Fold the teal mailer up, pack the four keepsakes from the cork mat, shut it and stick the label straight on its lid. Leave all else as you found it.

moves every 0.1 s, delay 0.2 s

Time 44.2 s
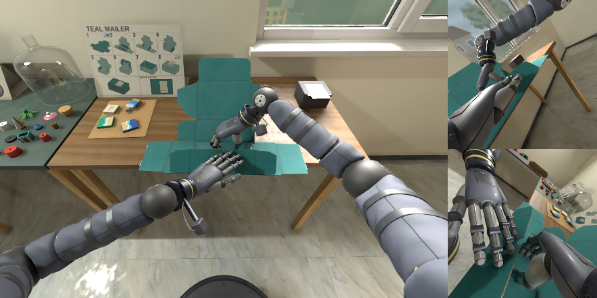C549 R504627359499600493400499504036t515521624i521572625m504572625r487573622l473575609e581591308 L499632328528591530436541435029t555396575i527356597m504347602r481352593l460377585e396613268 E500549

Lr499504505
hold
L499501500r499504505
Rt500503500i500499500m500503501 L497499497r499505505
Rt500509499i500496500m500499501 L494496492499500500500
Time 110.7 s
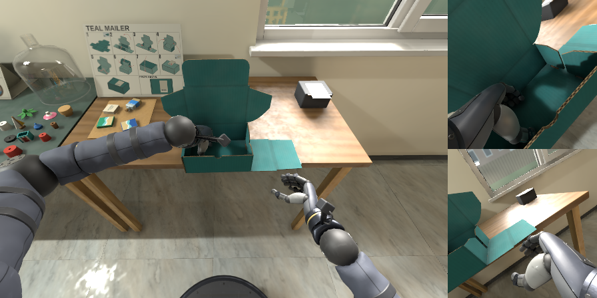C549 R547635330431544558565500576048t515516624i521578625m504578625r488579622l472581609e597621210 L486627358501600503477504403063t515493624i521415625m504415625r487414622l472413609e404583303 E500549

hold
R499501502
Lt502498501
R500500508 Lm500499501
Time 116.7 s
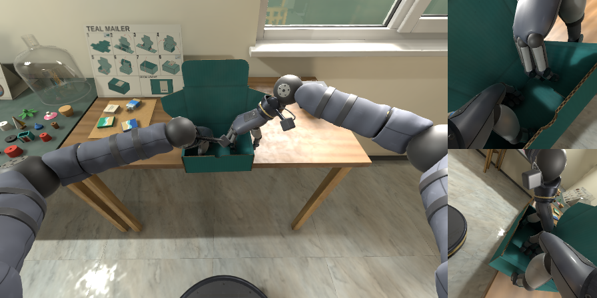C549 R518617355503600500400503506047t516516624i521577626m504578625r488575622l472575609e601566308 L486627359501600502477502403062t515492625i521415625m504415625r487414622l472413609e404583304 E500549

R502509503500499500500m500495500r500499500
R503509504500493500500t499501500m500495500
R502509504500491501500t500509499i500497499m500499499r500499500l500497500
R502510504500492502500l500498500
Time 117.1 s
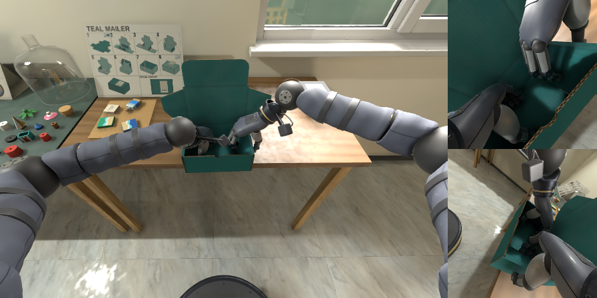C549 R519620356503600501400503503042t515517624i521572626m504574625r488574622l473574609e602566307 L486627359501600502477502403062t515492625i521415625m504415625r487414622l472413609e404583304 E500549

R503510503499495501500t501509499i500497500m500499500r500499500l500497500
R503509503499498501500i500496500m500498500r500499500l500498500 Lt503498500
R502507502t500506499i500494499m500497500r500498500l500497500
R502505502500500501500t500507499i500494499m500497500l500497500
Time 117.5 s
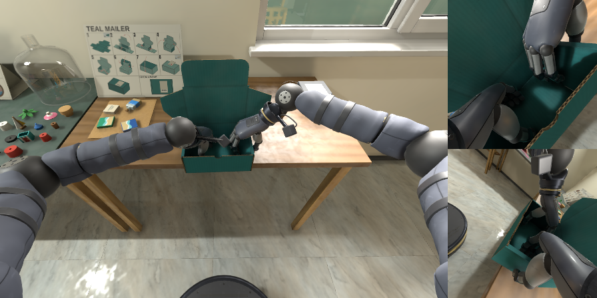C549 R520623357501600500400501496033t515524624i521571625m504573625r488573622l473571609e600569307 L486627359501600502477502403062t515492625i521415625m504415625r487414622l472413609e404583304 E500549

R502503502t500508499i500494499m500497500
R503501502t500508498i500494499m500497499r500498499l500498500
R503501502t500509498i500493499m500497500l500498500
R503501502t500510498i500491498m500496499l500498500
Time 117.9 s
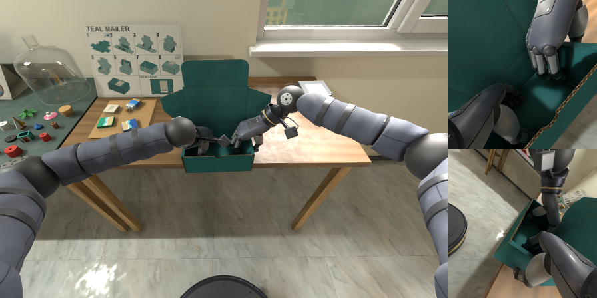C549 R521624357500600500400500496026t515528623i521568625m504570624r488570621l473568609e601570307 L486627359501600502477502403062t515492624i521415625m504415625r487414622l472413609e404583304 E500549

R504501502t500510498i500489498
R504500502t500511497i499487497m500495499l500498500 Lm500499501
R504500502t500511497i499487497m500494499r500499500l500498500 Lt503497501
R504500502t500512496i499486496
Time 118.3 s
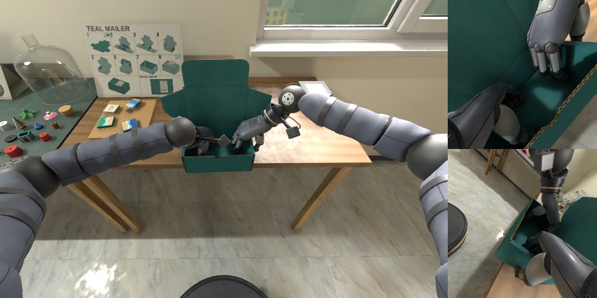C549 R522623357500600500400500496023t515531623i521568625m504569625r488570621l472566609e602570306 L486627359501600502477502403062t515492624i521415625m504415625r487414622l472413609e405583304 E500549

Rt501512496i499485496m500493498
Rt501513496i499484496r500499500 Lm499499500
Rt501514495i500483495m500492497
R503501502t501515495r500499500
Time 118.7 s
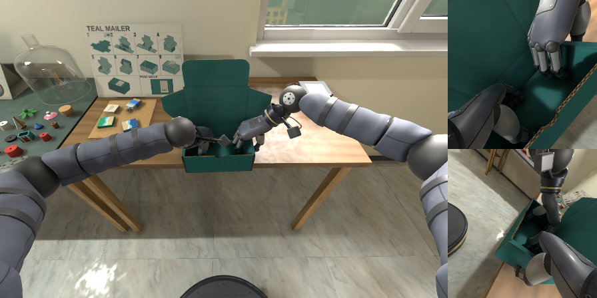C549 R522623357500600500400500496022t515532623i520568626m504569625r488569621l472565609e602570306 L486627359501600502477502403062t516492625i521415625m504415626r487414622l472413609e405583304 E500549

Rt501516495r500498500
R503500502t501517494i499483494 Lt502497500
Rt501519493i499482494m501491497r500498500l500498500
R502499502t501519493i499482494r500498500 Lt502497500m500499500
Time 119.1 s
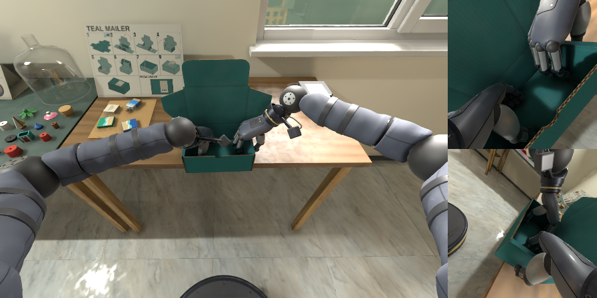C549 R523623357500600500400500496018t515533623i521566625m504567624r488567621l472565609e602570306 L486627359501600502477502403062t516492625i521415625m503415625r487414622l472413609e404583304 E500549

Rt501519493i499482494m500492498r500498500
R500497501t502519492i499483494m500493498r500498500l500498500 Lt502497500m501499500
Rt502519492i499488496r500498500l500498500
Rt502521491i499487495m500497499r500498500l500497500
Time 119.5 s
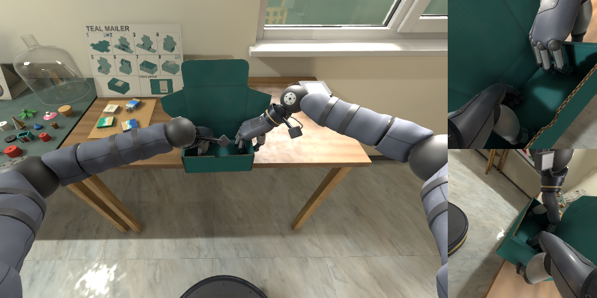C549 R523623357500600500400500496005t515538622i521557623m504559622r488565621l472562609e602570306 L486627359501600502477502403062t515493624i521415625m504415625r487414622l472413609e404583304 E500549

Rt502522490i499486495m500496499r500498500
Rt503523490i500485494m500495499r500498500l500498500 Lt502496501
Rt503524490r500498500l500498500
Ri500484493m500494498r500498499l500498500 Lt502495501
Rt501514495i499491497m500497499r500499500l500499500
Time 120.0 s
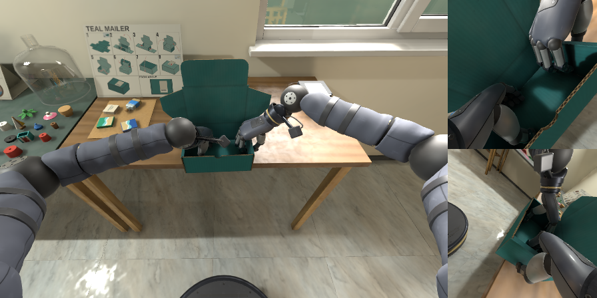C549 R523623357500600500400500496004t515538622i521557624m504558623r488562621l472559609e602570306 L486627359501600502477503403063t515493624i521415625m504415625r487414622l472413609e404583304 E500549

Rt500501499i499499500m500500499r500501500l500501500 Lm500499501
Rt500499500i499502500m500502500r500503501l500503500
Rt500498499i499503500m500503500r500504500l500504500
Rt500498499i500504499m500505500r500505500l500505500
Rt500495499i500505500m500505500r500505500l500508500
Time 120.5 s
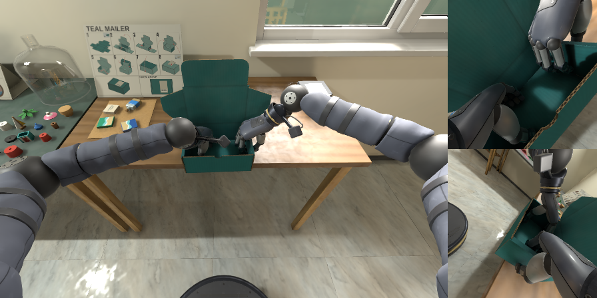C549 R523623357500600500400500496009t515535623i521558624m504559623r488563621l472560609e602569306 L486627359501600502477502403062t515492624i521415625m504414626r487414622l472413609e404583304 E500549

R500501502t500493501i500505501m500505501r500502501l500508500
Ri500505502m500504502r500501501
Lm500501500
R500499501i500502500
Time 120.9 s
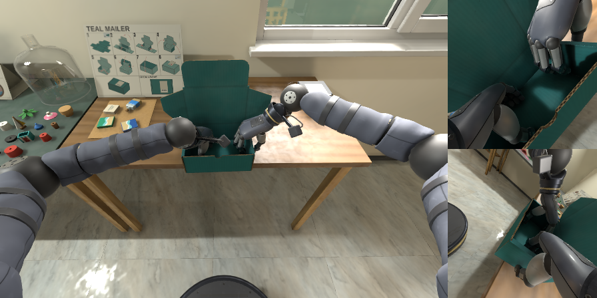C549 R523622357500600500400500496020t515529623i521564625m504565624r488567621l472569609e602569306 L486627359501600502477502403062t515492624i521415625m504414626r487414622l472413609e404583304 E500549

R500491501t500499501
R500479501i500501500
R500470502m500501500e502483502
R501465502
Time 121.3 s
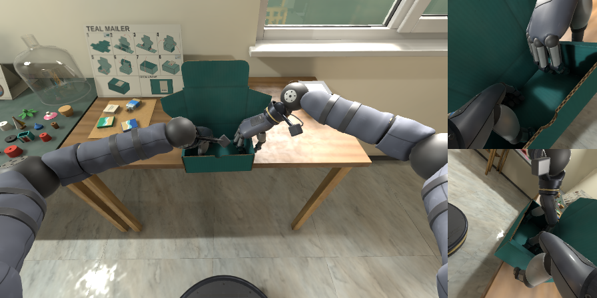C549 R523619357500600500400500496025t515526624i521566625m504566625r488568622l472570609e603567306 L486627359501600502477502403062t515492624i521415625m504414626r487414622l472413609e404583304 E500549

R503469502 Lm500501499
R506480502
R509491503
R510501503
